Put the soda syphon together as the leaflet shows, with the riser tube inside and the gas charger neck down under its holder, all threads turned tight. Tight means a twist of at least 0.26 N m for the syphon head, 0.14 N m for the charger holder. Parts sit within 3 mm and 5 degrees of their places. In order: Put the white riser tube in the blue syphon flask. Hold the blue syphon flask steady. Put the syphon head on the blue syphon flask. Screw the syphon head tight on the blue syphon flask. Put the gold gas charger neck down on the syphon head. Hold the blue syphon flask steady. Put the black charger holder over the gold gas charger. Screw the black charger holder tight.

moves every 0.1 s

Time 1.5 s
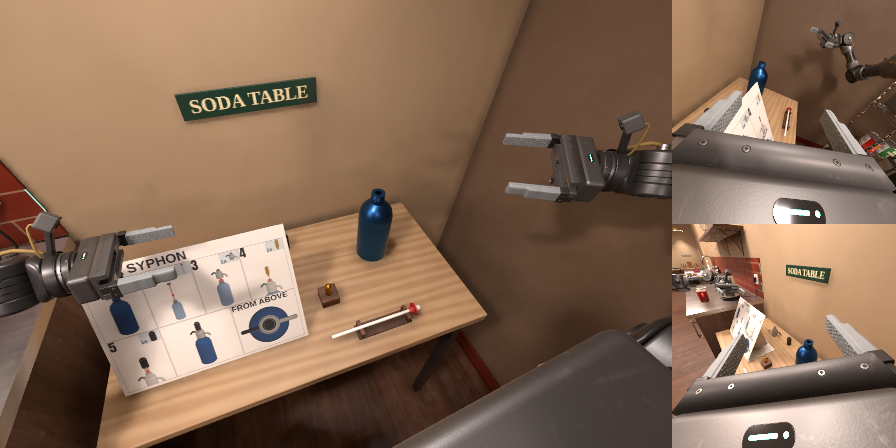C546 R576575361404507527525478594110e637598285 L431598329590512541543484411110e357593236

hold
R499504499494500500500e503496497
R498510498484500500500e507490495
R497520496472500500500e511483492
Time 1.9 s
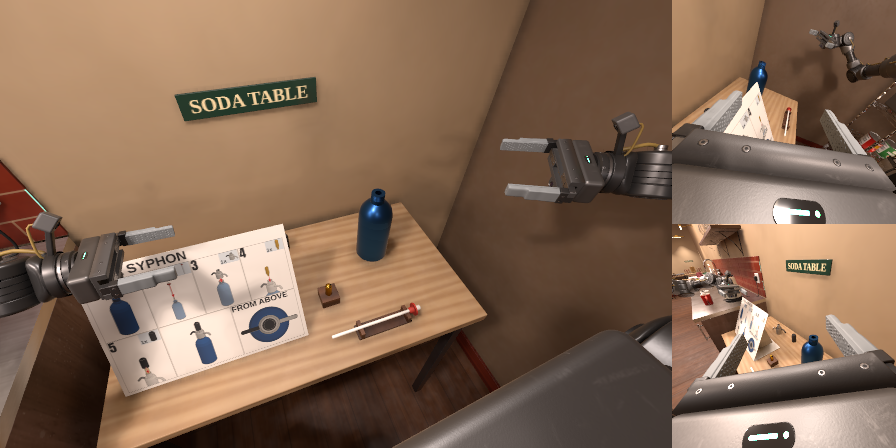C546 R575577360404510526525490596110e638596284 L431598329590512541543484411110e357593236

R496528495461501500460e510483495
R494536494454503499460e508484498
R493540494451504499460e507484500
R492544493450506498462e506485503
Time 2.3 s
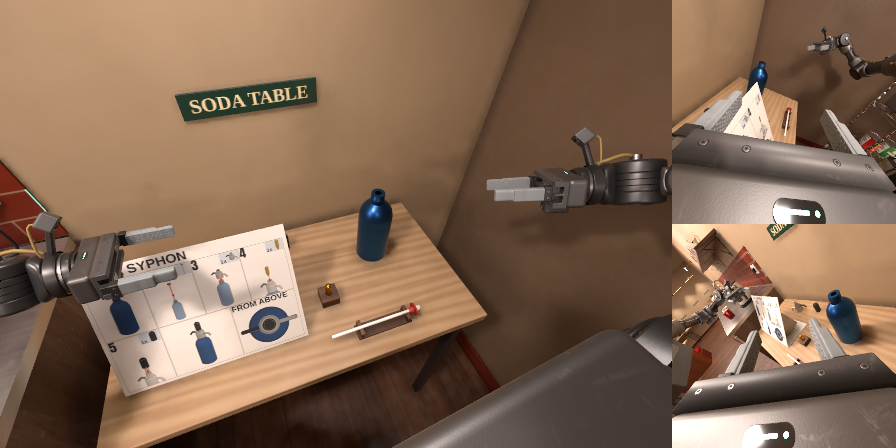C546 R573589358405523520528539588068e642590283 L431598329590512541543484411110e357593236

R492546493449508497500e502491507
R491547493450509495500
R490548493450511494500
R491549493452512493500e501486512
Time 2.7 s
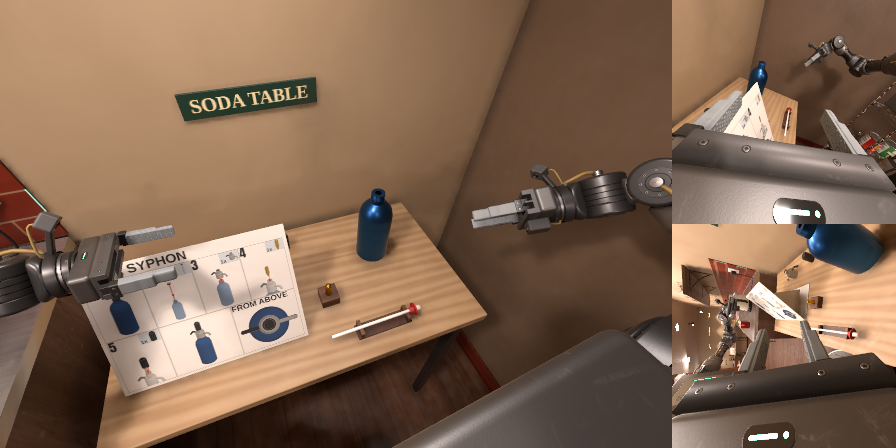C546 R570607356408538510538582542044e642587286 L431598329590512541543484411110e357593236

R491550493452513492500e500485514
R492550493453515491500
R492550493454516490500
R492550493454518488500
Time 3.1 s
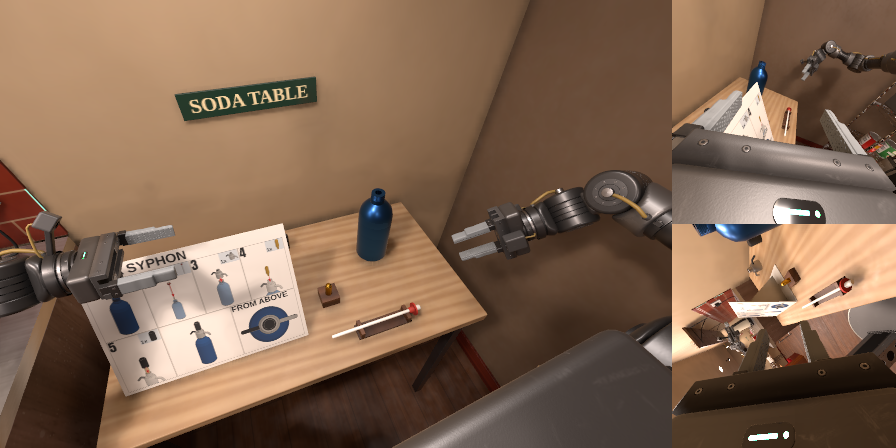C546 R566626353414550499550584479044e641583293 L431598329590512541543484411110e357593236

R492550493454518487500
R492550493455520485500e483509526
R492550493456520484500e481508527
R492549493459521483500e481507527
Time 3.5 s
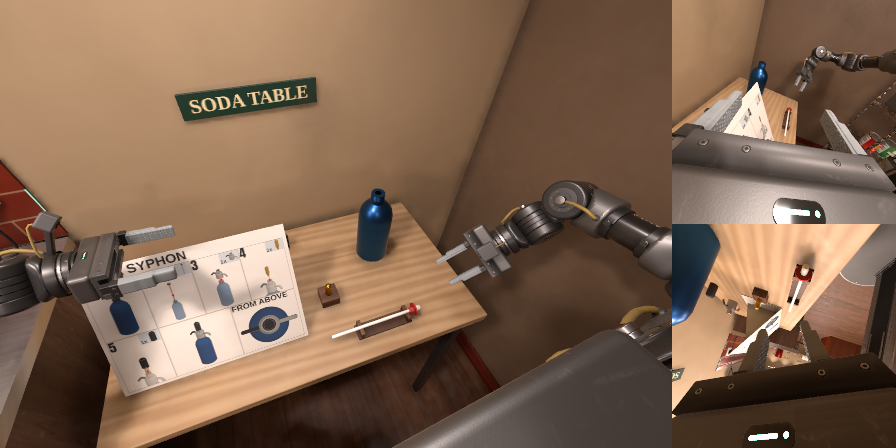C546 R563645350422561486549545426044e634586302 L431598329590512541543484411110e357593236

R492547493463520484500e479510525
R493540493471516486500e481509521
R493532494481510491500e485508515
R495520497491505495500e491505509
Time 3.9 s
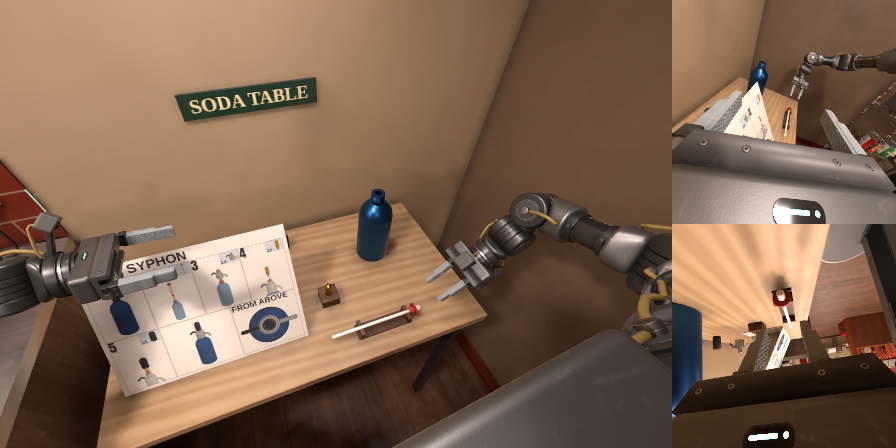C546 R560662348429566475534501406044e627590311 L431598329590512541543484411110e357593236

R497510498
hold
hold
hold
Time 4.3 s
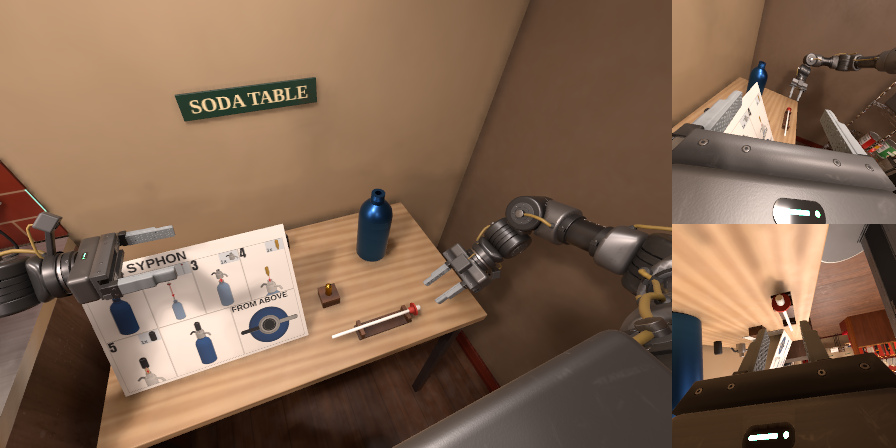C546 R560664348430567475533500406044e626591312 L431598329590512541543484411110e357593236

R496510499
R492521498
R489529496
R490528497
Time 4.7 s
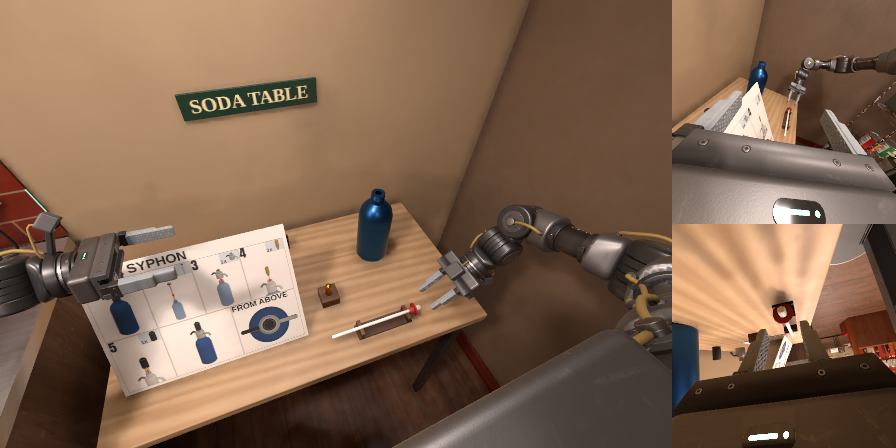C546 R557671347430567475534500406044e623595312 L431598329590512541543484411110e357593236

R491525497
R492522497
R494518497
R495515498500500499460
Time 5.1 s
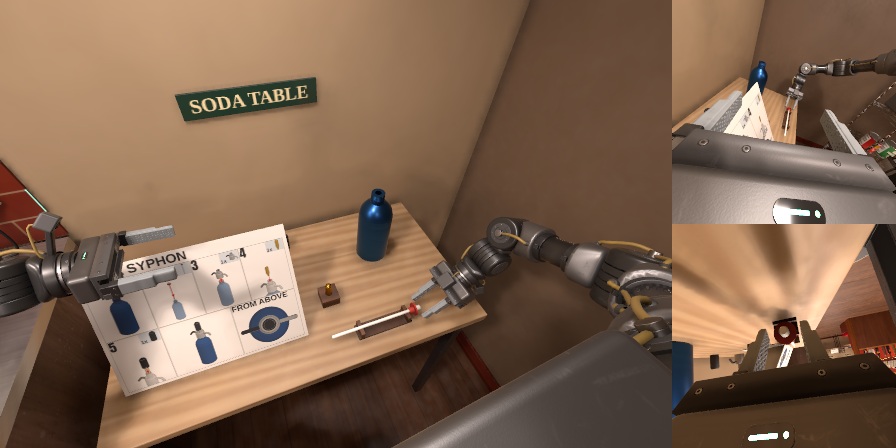C546 R554679346430567475534500406044e619600313 L431598329590512541543484411110e357593236

R497508499500500499460
R498503500500500500460
R500500500
R500500500500500500471
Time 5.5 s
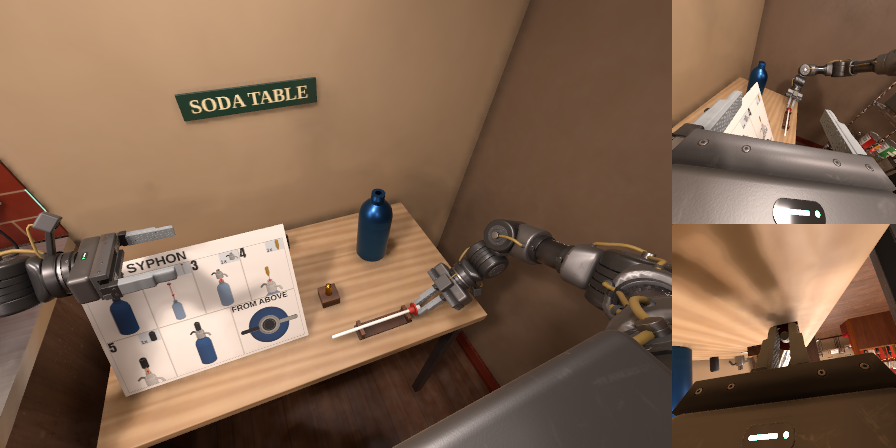C546 R553681346430567475534500406013e618601313 L431598329590512541543484411110e357593236

hold
hold
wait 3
R500489500
R499477500
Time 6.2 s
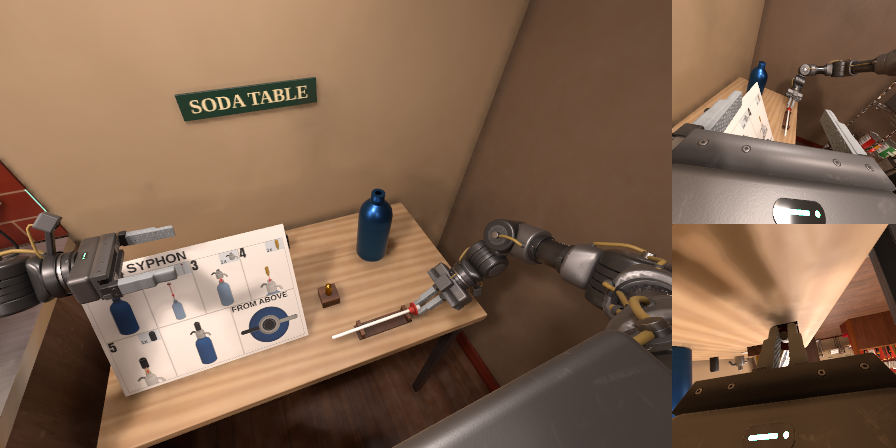C546 R553680346430567475534500406012e618601313 L431598329590512541543484411110e357593236

R498466500503498501500
R493462500507495502500
R480457501514490504500
R465454502519485505500
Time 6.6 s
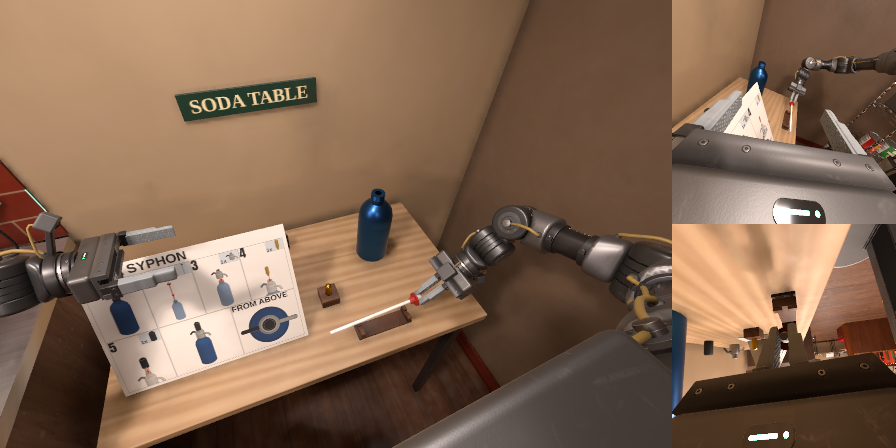C546 R552668346431568476537506407012e624594311 L431598329590512541543484411110e357593236

R453455503524482506500
R447455504526480506500
R445458504527480506500
R444459504527479505500
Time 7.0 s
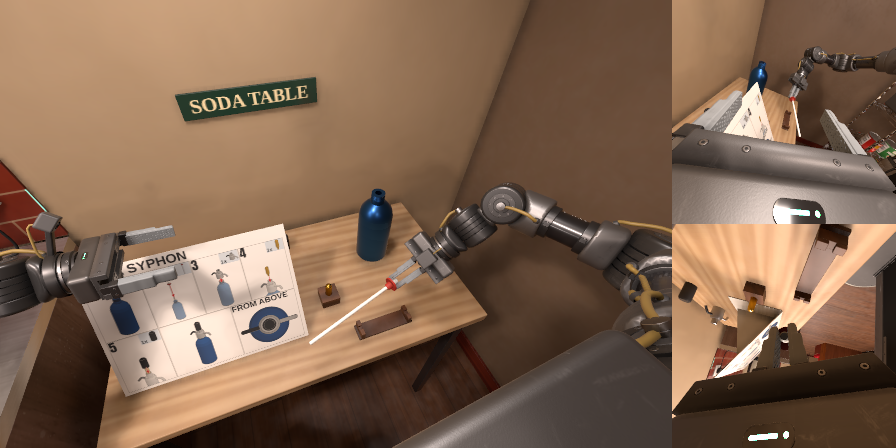C546 R531649347431570482559540430012e622593316 L431598329590512541543484411110e357593236

R444460504526479505500
R443459504526479504500
R444457504525480504500
R444456503525481503500e460487536
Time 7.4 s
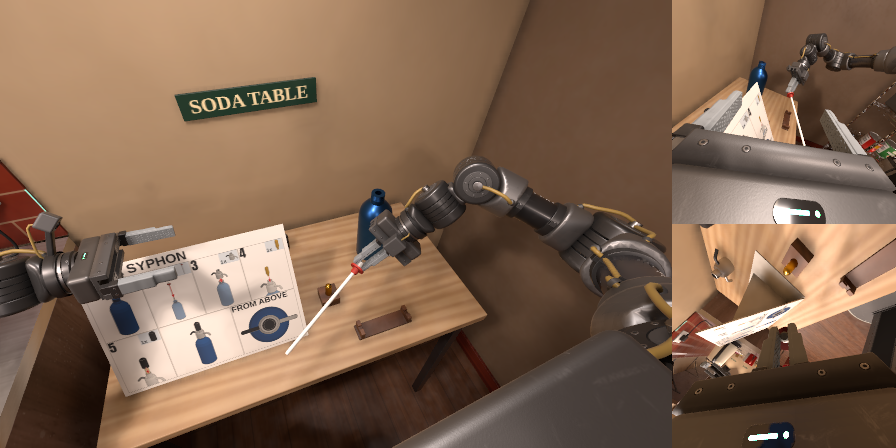C546 R512635349431571487570560461012e609594327 L431598329590512541543484411110e357593236

R446457502522482502500e459480536
R449459501520484502500e460472535
R459466500515488502500e465477526
R471475500510492501500
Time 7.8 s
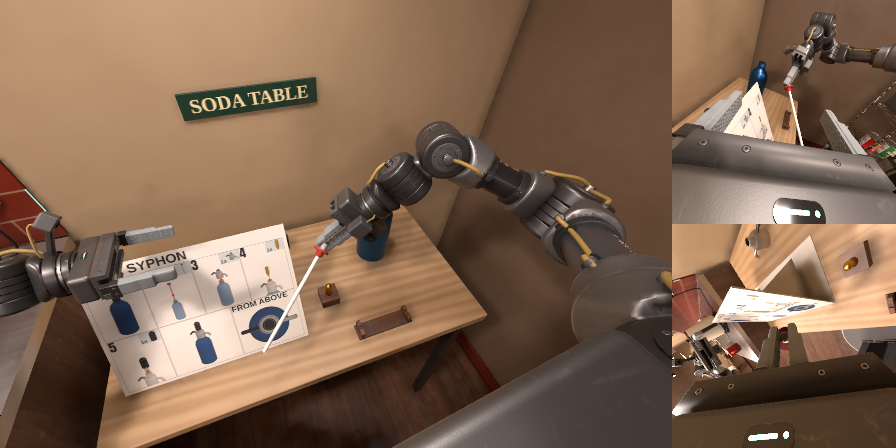C546 R492619350432572492573568497012e594585339 L431598329590512541543484411110e357593236

R485486500505496501500
R495495500
hold
hold
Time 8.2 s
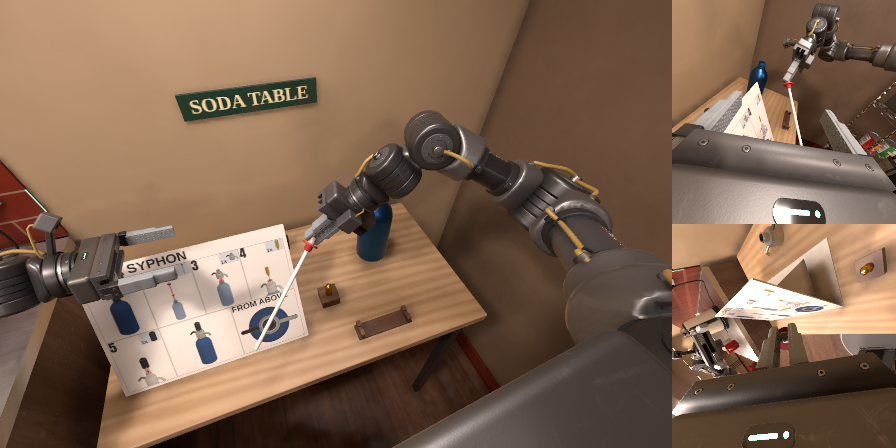C546 R486615350431572494572569505012e590583342 L431598329590512541543484411110e357593236

hold
B501500497
B503500489
B506500476
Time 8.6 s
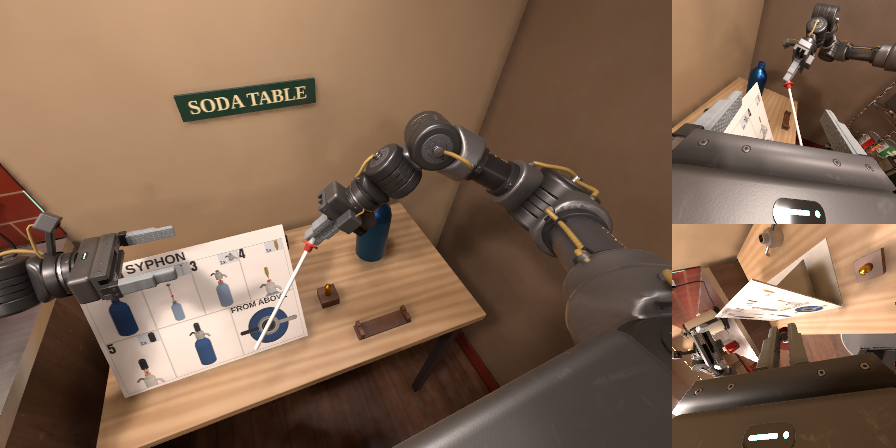C546 R487615350431572494572569505012e591583341 L431598329590512541543484411110e357593237

B510500462
R502501502 L502500502 B513499449
R502501502 B516499440
L502500501 B518499432
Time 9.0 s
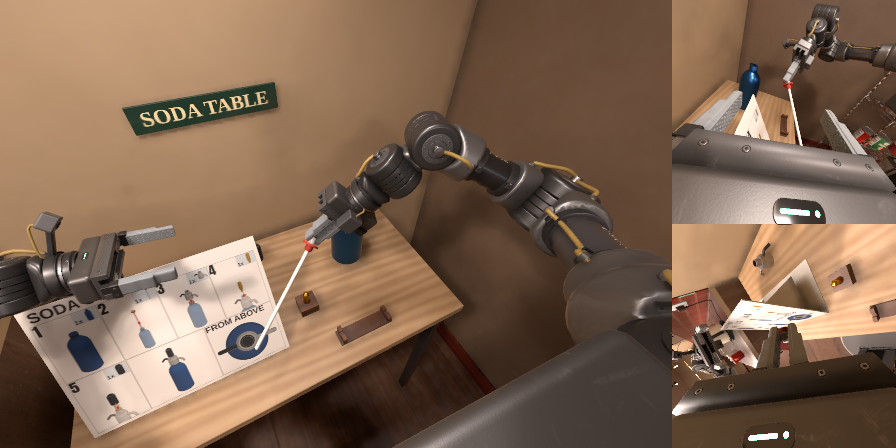C546 R487615350431572494572569505012e591583341 L431598329590512541543484411110e357593236

B520499426
R501500500 B520498422
L501500500 B521498418
B521498419
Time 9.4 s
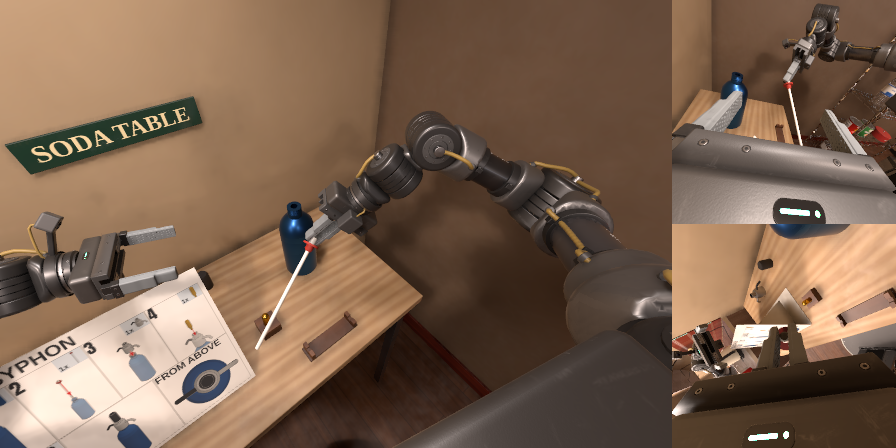C546 R487615350431572494572569505012e594583340 L431598329590512541543484411110e358593242

B521498422
B520498426
B518499432
B515499442
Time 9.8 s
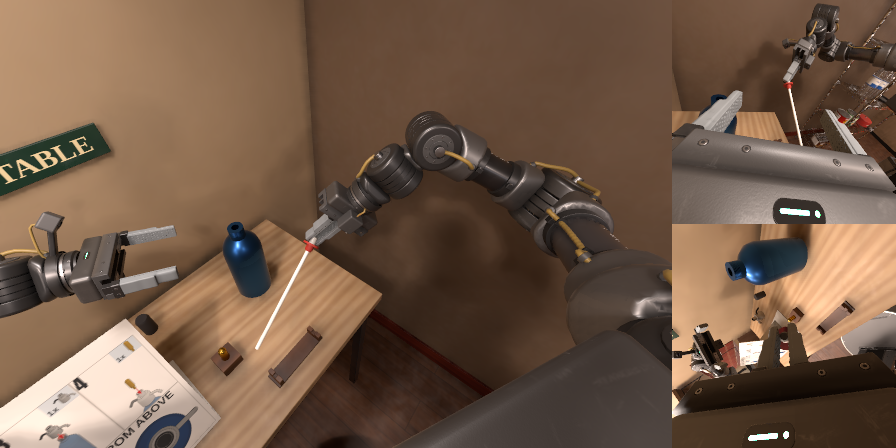C546 R487615350431572493572569505012e591583341 L431598329590512541543484411110e357593236

B512499452
L499499498 B510499462
R499499499 B506499476
B503500489
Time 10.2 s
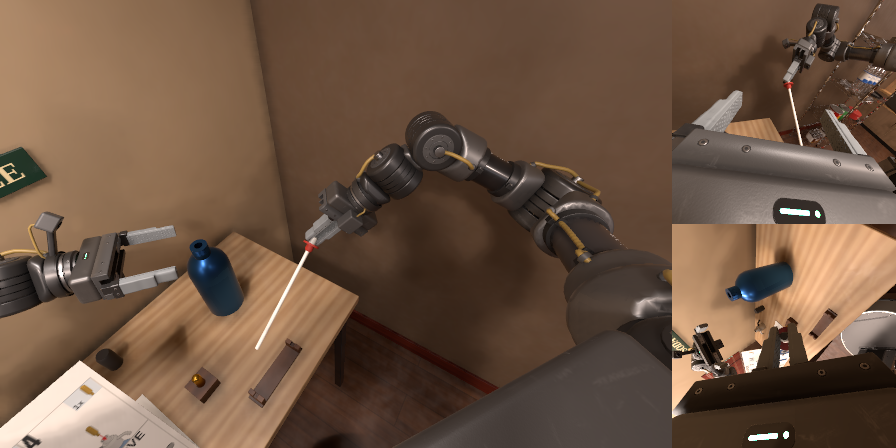C546 R487615350431572493572569505012e590583341 L431598329590512541543484411110e357593236

R497499499 L498499498
R498499498
hold
hold
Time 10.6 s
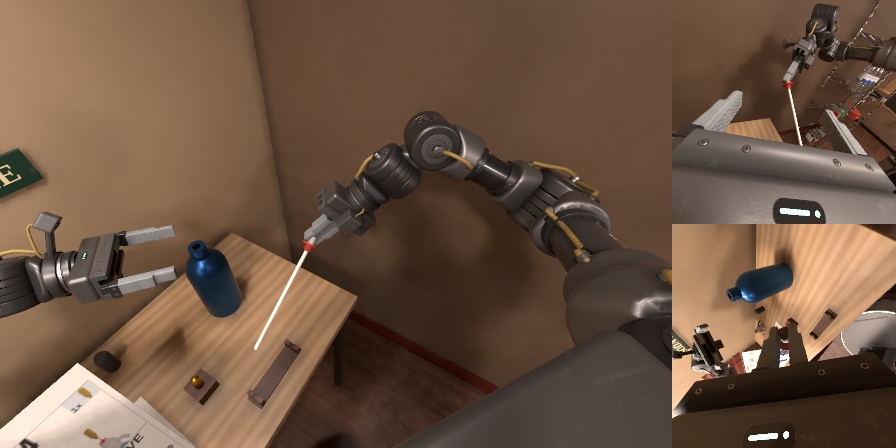C546 R486615350431572494572569505012e590583342 L431598329590512541543484411110e357593236

hold
R495495501503498500500e497492504
R488489501507494500500e492485508
R479480503513490500500e482479513
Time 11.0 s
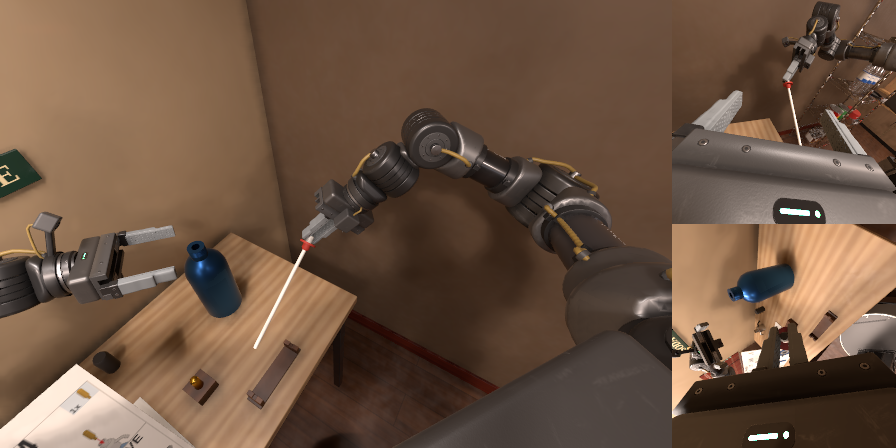C546 R484613350431572494572569510012e588581343 L431598329590512541543484411110e356593236

R472473505517486500500e472475516
R464465507521483500500e466466518
R459460507523481500500e458459518
R455456506524480499500e456453515
